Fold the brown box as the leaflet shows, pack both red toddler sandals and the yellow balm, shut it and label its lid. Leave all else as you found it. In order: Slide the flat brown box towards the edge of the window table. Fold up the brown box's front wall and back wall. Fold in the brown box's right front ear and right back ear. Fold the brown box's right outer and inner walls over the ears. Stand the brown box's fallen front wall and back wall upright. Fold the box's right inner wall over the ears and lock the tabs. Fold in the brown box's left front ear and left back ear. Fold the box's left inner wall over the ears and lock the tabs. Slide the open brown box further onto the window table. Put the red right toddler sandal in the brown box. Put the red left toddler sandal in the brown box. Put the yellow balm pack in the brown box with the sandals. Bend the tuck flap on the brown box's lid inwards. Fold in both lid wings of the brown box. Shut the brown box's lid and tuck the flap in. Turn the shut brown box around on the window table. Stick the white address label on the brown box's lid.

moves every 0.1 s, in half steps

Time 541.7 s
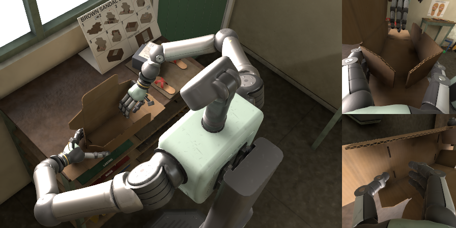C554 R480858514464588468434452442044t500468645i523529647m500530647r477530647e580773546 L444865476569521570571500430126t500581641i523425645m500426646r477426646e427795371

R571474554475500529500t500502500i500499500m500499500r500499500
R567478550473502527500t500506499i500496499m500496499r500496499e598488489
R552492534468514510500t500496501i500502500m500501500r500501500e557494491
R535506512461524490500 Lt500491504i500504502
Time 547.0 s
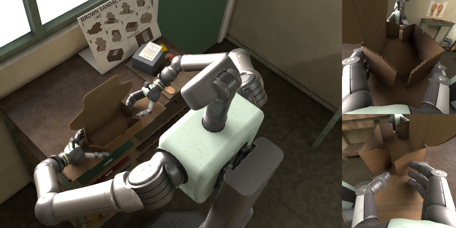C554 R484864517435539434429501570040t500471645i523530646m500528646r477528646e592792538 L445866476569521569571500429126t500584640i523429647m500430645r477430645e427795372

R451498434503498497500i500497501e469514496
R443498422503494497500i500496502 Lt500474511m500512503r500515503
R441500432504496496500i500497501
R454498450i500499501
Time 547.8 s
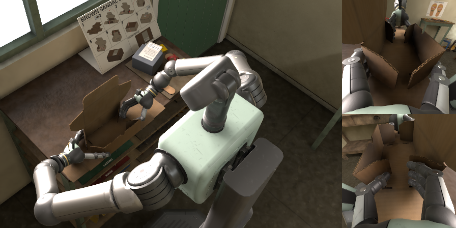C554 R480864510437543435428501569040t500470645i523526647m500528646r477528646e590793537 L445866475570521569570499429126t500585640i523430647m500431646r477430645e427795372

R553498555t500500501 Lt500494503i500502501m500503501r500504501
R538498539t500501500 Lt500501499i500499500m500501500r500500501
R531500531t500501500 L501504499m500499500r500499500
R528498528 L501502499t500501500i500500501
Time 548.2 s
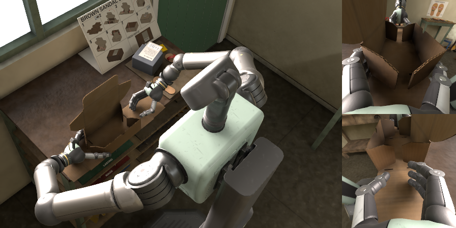C554 R489864520437542435428501570041t500470645i523528647m500528646r477528646e595790538 L445866476569521569571499429126t500587638i523427646m500430645r477429645e427795371

R518498516 Lt500501500i500500501m500499500r500499500
Lt500502499i500499500m500497500r500497500
R501500499 Lt500502498i500495498m500493499r500493500
Lt500502497i500491495m500489496r500489496
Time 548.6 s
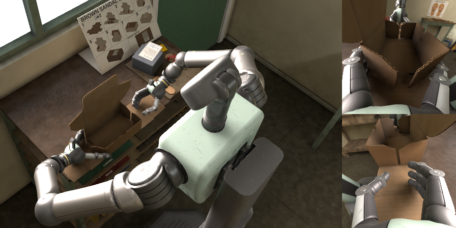C554 R491864522437542435428501569040t500470645i523528647m500528646r477528646e595789539 L445866476569521569571499430126t500591636i523424646m500426645r477425645e427795371

R501498499 Lt500500499i500491495r500492497
Lt500497500i500494495
R503498497 L500496497t500496502i500503501m500501500r500501501
R502496496 L502496496t500494504i500510505m500504502r500505502
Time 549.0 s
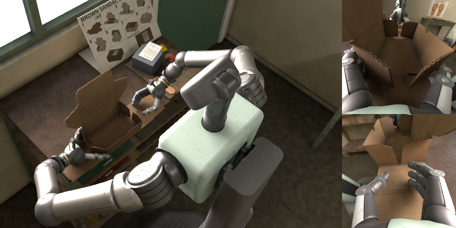C554 R491864522437542435428501569040t500470645i523528647m500528646r477528646e596789539 L445866476569521569571499430126t500591635i523415640m500418642r477418642e427795371

Lt500491506i500515507m500507503r500508503
Lt500485508i500516507m500509504r500510504
Lt500486507i500511505
R501500499 Lt500486507i500509504m500508504r500509504
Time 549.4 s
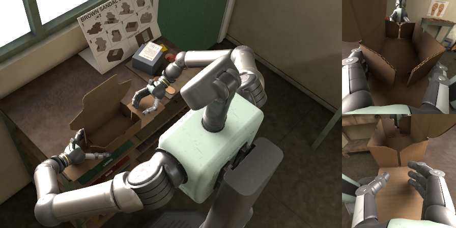C554 R491864522437542435428501569040t500470645i523528647m500528646r477528646e596789539 L445866475569521569571499430126t500582640i523426646m500426645r477426646e427795371

Lt500494504i500505503m500504503r500505503
R511492503507496505500t500496500i500504500m500503501r500503501 Lt500490505i500508503m500506503r500508503
R529480511518488516500t500495500i500505500m500505501r500505501e517472509 Lt500487505i500508503m500507502r500508503
R540470517524482524500m500504500 Lt500482508i500511503m500510503r500511503
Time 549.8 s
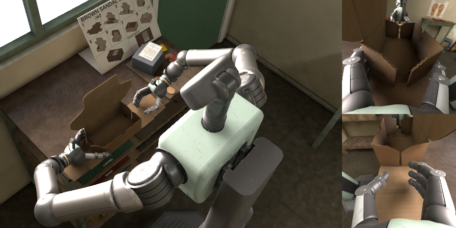C554 R493863523438543435426496568043t500469645i523529647m500529647r477529647e598786539 L445866475569521569571499430126t500583640i523427647m500427647r477427647e427795371

R542468519526482525500r500503500 Li500511502m500510502
R542470519526482525500 Lr500511503
R542468519524480527500m500501500 Li500508502
R540468517524480527500
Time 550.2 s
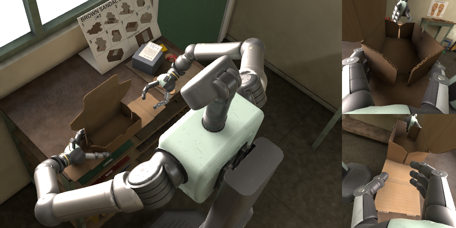C554 R503855528438544434421466551049t500466645i523533647m500532646r477533647e605778541 L445866475569521569571499430126t500584640i523430647m500430647r477429647e427795371

R539468519526482525500 Lt500483507i500506502m500508503
R539476510530486524500
R537490496534494523500
R536498486536502521500
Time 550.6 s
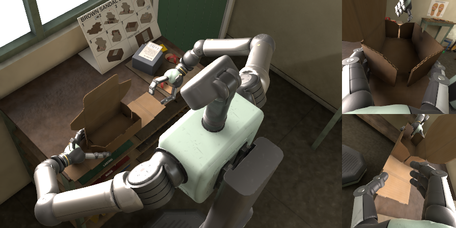C554 R511851531436547439426442533049t500466645i523533647m500533647r477533647e615772539 L445866476569521569571499430126t500584641i523430647m500429647r477428647e427795371

R536498483537504520500 Lt500484507m500510503r500511503
R538500482539504522500
R535500482539504522500
R535500482537504520500
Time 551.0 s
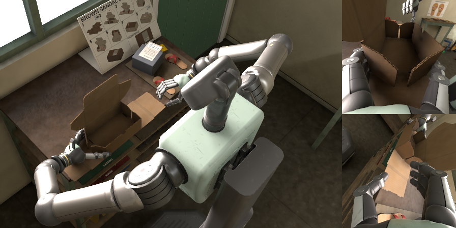C554 R518851528428551453436425517050t500466645i523533647m500533647r477533647e628764534 L445866475569521569571499430126t500584641i523430647m500429647r477429647e427795371

R535500482539504522500
R536500483537504523500
R536500483537504523500
R522516485529502517500
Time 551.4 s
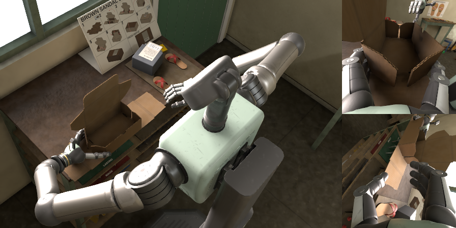C554 R526851525417549472451413492050t500466645i523533647m500533647r477533647e636758529 L445866475569521569571499430126t500584640i523430647m500429647r477429647e427795371

R502546490514502506500 L500502497t500485506m500511503
R487566495
R483570496500500500500 L500504500
R476556500
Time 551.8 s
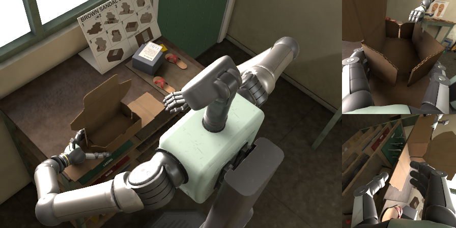C554 R525862524416548476454412487050t500466645i523533647m500533647r477533647e632767531 L445866476569521569571499430126t500584640i523430647m500430647r477429647e427795371

R464532508 L500504497
R458516516e467528514
R457512518
R465494513500498500500
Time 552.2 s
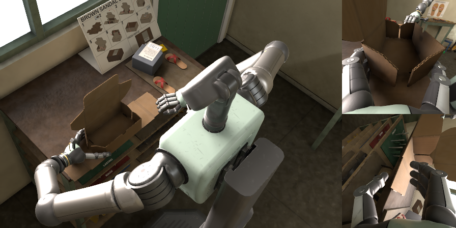C554 R516870527416548476454412487050t500466645i523533647m500533647r477533647e625774533 L445866476569521569571499430126t500584640i523430647m500430647r477429647e427795371

R484466506500496503500
R494446503498494504500 Li500504501m500511503r500511503
R497440503498494504500
R489434499498488507500
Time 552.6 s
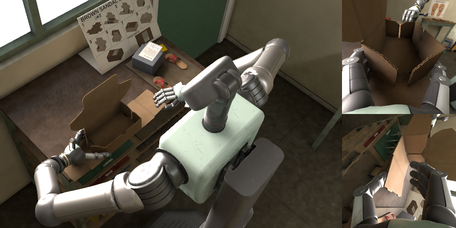C554 R514861528415545472457411486050t500465645i523533647m500533647r477533647e626770534 L445866476569521570571499430126t500585640i523430647m500430647r477430647e427795371

R476426497495480513500
R464424493492474518500
R451430491491470519500
R443438485486468523500
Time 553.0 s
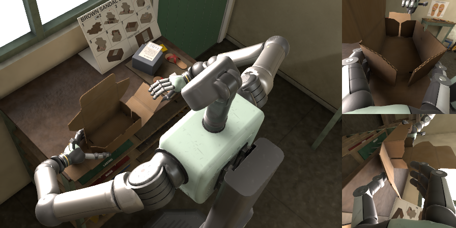C554 R506845527418534454470406484051t500464645i523533647m500533647r477533647e624769535 L445866476569521570571499430126t500585639i523429646m500430647r477430647e427795371

R438448483480468529500
R437460479474472534500t500502500
R440472473471482537500
R445484466468492540500
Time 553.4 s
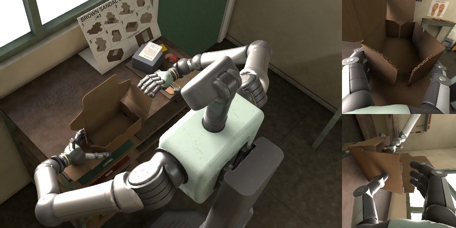C554 R495836523423508436493400496051t500465645i523533647m500533647r477533647e609782538 L445866476569521570571499430126t500585640i523430647m500431647r477430647e427795371

R449494462466498542500
R461514466474500531500
R480540478491498511500
R492550491505498493500t500504500i500499500m500497500r500496500
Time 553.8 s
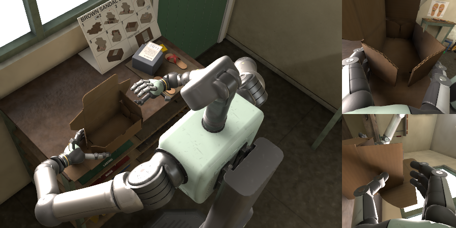C554 R486838517427478435516402515048t500467645i523533647m500533647r477533647e599799532 L445866475569521570571499430126t500585639i523431646m500431647r477430647e427795371

R496548493513498485500t500505500m500493500r500492500
R495540494516498482500t500507500m500490500r500489499
R495538494517498480500t500504501m500489500r500493500
R496528493515498484500t500503501m500495500r500494500e484474518
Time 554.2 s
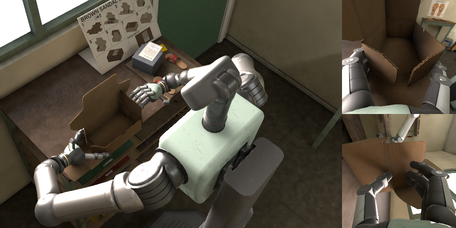C554 R484848516427494432504400505031t500476644i523532647m500524647r477524647e595795535 L445866475569521570571499430126t500585639i523430646m500431647r477430647e427795371

R499512496t500500501i500499500m500499500r500499500e488484511
Rt500502500i500495499m500499499r500497499
R500500497t500508498i500492499m500495499r500495499
Rt500513496i500489498m500492498r500492498
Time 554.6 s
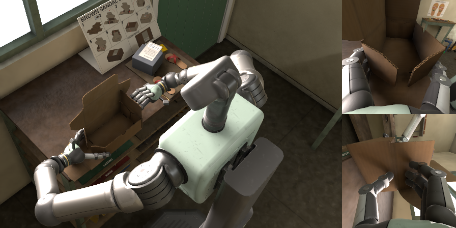C554 R484850516427499432501400501026t500479644i523530647m500522646r477522646e594793537 L445866475569521569571499430126t500585639i523430646m500431647r477430647e427795371

R499498496504500496500t500514495i500491498m500492498r500492498
R500500494512496489500t500510497i500493499m500493499r500493499
R500502494516494485500t500491504i500496502m500504502r500504502
R500502492516494482500i500497502r500506502
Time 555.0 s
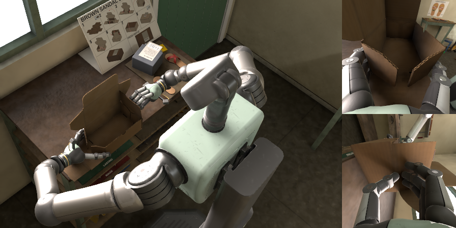C554 R484850515429508430494400494006t500490641i523521645m500514645r477514645e594788539 L445866475569521569571499430126t500585639i523430646m500431647r477430647e427795371

R500500494512496489500t500488504
R502500496504498496500t500492502
Ri500497500m500501500 Li500503501r500511503
Rt500498500
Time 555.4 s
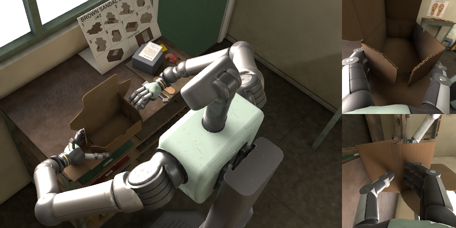C554 R484851514431515429489401489023t500479645i523521647m500520647r477520647e594784541 L445866475569521569571499430126t500585639i523430646m500431647r477430647e427795371

R501498499 L501498499
hold
hold
hold
hold
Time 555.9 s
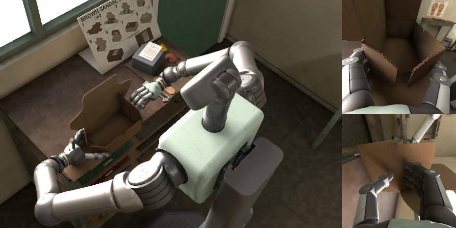C554 R485850514431515429489401489024t500478645i523520647m500520647r477520647e594784541 L445866475569521569571499430126t500585639i523430646m500431647r477430647e427795371

R497500494501500499500i500498499 L501502499
R496498493504498496500 L504504499
R492498491513498488500
R492498491524500478500
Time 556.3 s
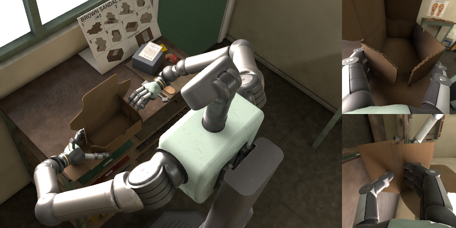C554 R484850514433521429485402485024t500478645i523519646m500520647r477520647e593782542 L445866475569521569571499430126t500585639i523430646m500431647r477430647e427795371

R493496490528500474500i500499500
R493498490528500474500
R492500488528500474500
R492500488527500473500i500499500
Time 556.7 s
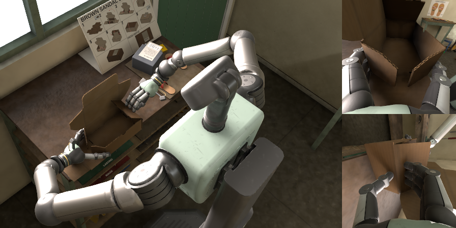C554 R483850513438544435470410468024t500478645i523519646m500520647r477520647e592772545 L445866475569521569571499430126t500585639i523430646m500431647r477430647e427795371

R493500490527500473500
R493502490527500476500i500500501 Lt500488506i500502501m500508503r500509503
R496502493521500481500i500501501 Lt500496502i500501500m500503501r500503501
R497500494512500489500 Lt500501500i500499500m500499500r500499500
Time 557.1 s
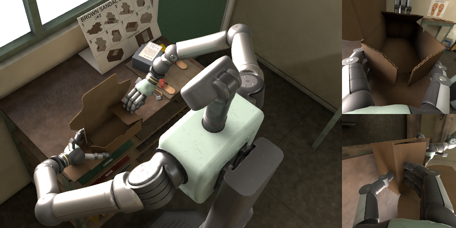C554 R482851512449567446454426451024t500478645i523518646m500520647r477520647e588766547 L445866475569521569571499430126t500585639i523430646m500430647r477430647e427795371

R499502496507502493500i500502501 L504502499
R499502496507500493500 Li500499500r500499500
R499502496507500493500i500502501e483488502 Lt500500501i500499500m500499500
R499502496507500493500i500502501 L503498497t500502499i500497501m500498500r500497500
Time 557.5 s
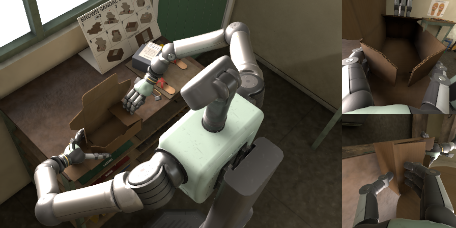C554 R482851511452572449451430448024t500478645i523519646m500520647r477520647e585764547 L445867476569521569571499430126t500588638i523428646m500428647r477428647e427795371

R497502494507500493500 Lt500503498i500491497m500493497r500493497
R497502494506502495500 L501496499t500502497i500488494m500488494r500488494
Lt500503497i500487492m500485491r500488493
R501502499501500499500i500501501 Lt500503497i500486490m500488492r500489493
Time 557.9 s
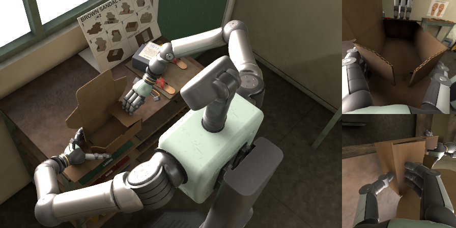C554 R481851511454575452448434446025t500478645i523521647m500520647r477520647e583763547 L445866475569521569571499430126t500590636i523416641m500417642r477417642e427795371

Lt500502498i500492494m500494495
Lt500500499i500498498r500497497
R502502496503500497500 Li500502501
R499502493510500491500i500499500
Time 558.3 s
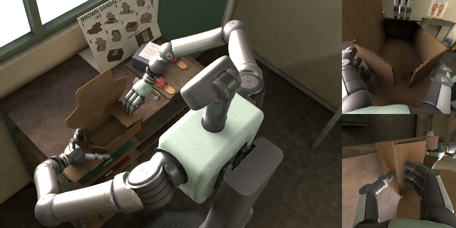C554 R481851511455576453448435445025t500478645i523521647m500521647r477520647e583763547 L445866475569521569571499430126t500590635i523409636m500412637r477412638e427795371

R498504491518502484500 Li500502501
R496506493521502481500
R496506493521500478500m500499500
R496506493522500477500i500499500
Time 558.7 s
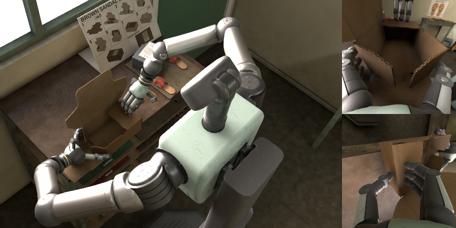C554 R481851511463585462441447438025t500478645i523521647m500520647r477520647e574759547 L445866475569521569571499430126t500590635i523411637m500411637r477411637e427795371

R496508493522500477500i500499500m500499500
R497508494522500480500i500499500
R500506494521500481500r500499500e434476487
R500506494521500481500
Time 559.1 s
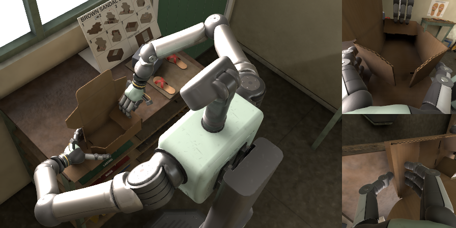C554 R480852510478595478435469431025t500478645i523520647m500520646r477520646e562754546 L445866475569521569571499430126t500590635i523411637m500411637r477411637e427795371

R499508496519502480500i500499499
R499508496519502480500
R500508497521500481500i500499499
R500518497516500485500
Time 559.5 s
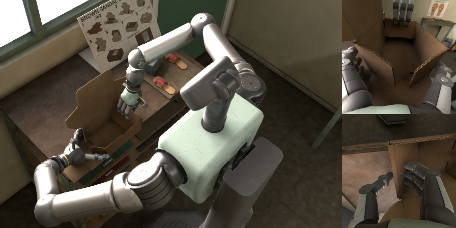C554 R479854509492599492432489428025t500478645i523519646m500520646r477520646e548751541 L445866475569521569571499430126t500590635i523411637m500411637r477411637e427795371

R503528497510500488500
R504532499508500490500t500501500
R503530500509500492500i500500501
R503518500
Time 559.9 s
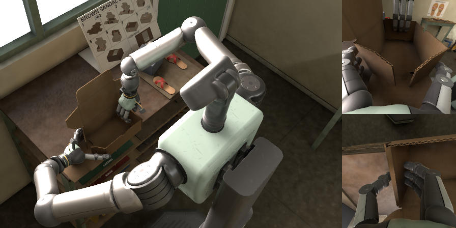C554 R479860509499600499431499427025t500478645i523519646m500520646r477520646e540754537 L445866475569521569571499430126t500590635i523411637m500411637r477411637e427795371

Ri500500501
Rt500502500
hold
Rt500504499i500497499m500498500r500498500
R507500502t500513495i500492497m500493498r500493498
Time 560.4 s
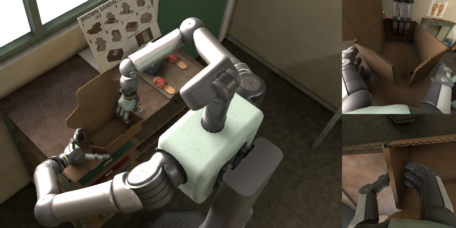C554 R479860509500600500431500427024t500478645i523520647m500520647r477520647e539754537 L445866475569521569571499430126t500590635i523411637m500411637r477411637e427795371

R510500505t500521491i500488496m500489496r500489496
R510500508t500523490i500488496m500488496r500488496
R510498508i500489496m500489496r500488496
R507496505t500512495i500490497m500490497r500490497 Lt500500501
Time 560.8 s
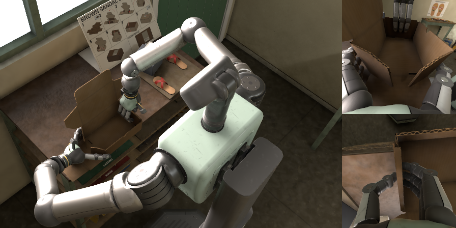C554 R481860510500600500431500427005t500491641i523513645m500513644r477513644e541754538 L445866475569521569571499430126t500591635i523411637m500411637r477411637e427795371

R506494503i500489497
R506494503
Rt500513495m500490497r500491497
R504496502t500514494r500491497
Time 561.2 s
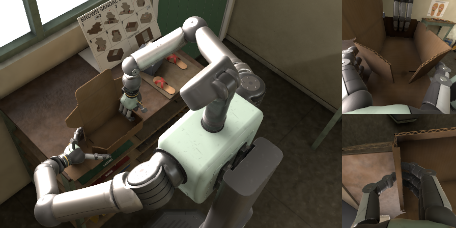C554 R482860511500600500431500427004t500489642i523511645m500511645r477511645e542754538 L445866475569521569571499430126t500591635i523411637m500411637r477411637e427795371

R504494502
R504496502
Rt500515493i500489496m500489496r500490496
hold
